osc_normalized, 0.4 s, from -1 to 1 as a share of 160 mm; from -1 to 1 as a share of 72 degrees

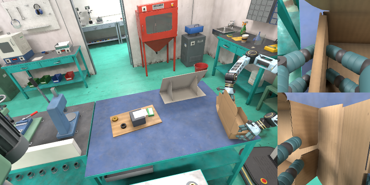R 475 -194 81, 21 49 -85, 0 -87 -50, 58, tips 18 -37 131, 19 37 131, -19 37 131, -19 -37 131. L 510 83 33, 77 1 -64, 1 -100 0, 4, tips 19 8 127, 19 -12 129, -19 -11 128, -19 8 127. Base. Camera 1070 717 936, 9 -81 -58, -99 -2 -13

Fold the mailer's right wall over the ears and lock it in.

[-0.002, 0.275, -0.033, -0.042, -0.003, 0.000, -0.04, 0.000, 0.000, 0.000, 0.000, 0.000, 0.000, 0.000, 0.000, 0.000, 0.000, 0.000, 0.000, 0.000, 0.000, 0.000, 0.000, 0.000, 0.000, 1.00, 0.000, 0.000, 0.000, 0.000, 0.000, 0.000, 0.000, 0.000, 0.000, 0.000, 0.000, 0.000, 0.000, 0.000, 0.000]
